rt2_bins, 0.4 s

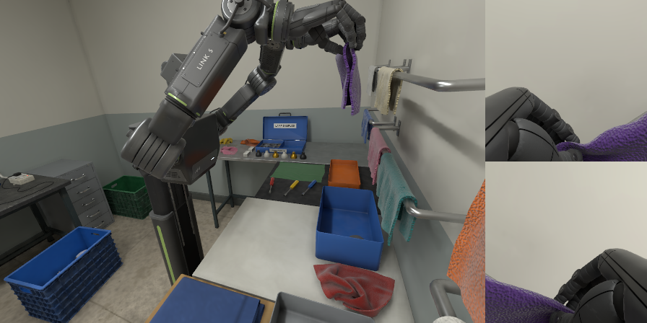R 629 -226 1467, 62 21 -75, 77 0 64, 3, tips 13 33 103, 18 48 105, 3 48 105, -11 50 101, -23 43 92. L 628 -65 1466, 62 -21 -76, -77 -1 -63, 2, tips 13 -33 103, 17 -48 106, 3 -48 105, -10 -50 101, -23 -44 92. Base. Camera 618 -715 1447, -38 84 -38, 92 38 -9

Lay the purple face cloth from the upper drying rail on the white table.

0 103 141 82 129 138 128 255 128 128 128 128 128 128 128 128 128 128 128 128 128 128 128 103 141 82 127 138 128 255 128 128 128 128 128 128 128 128 128 128 128 128 128 128 128 128 128 128
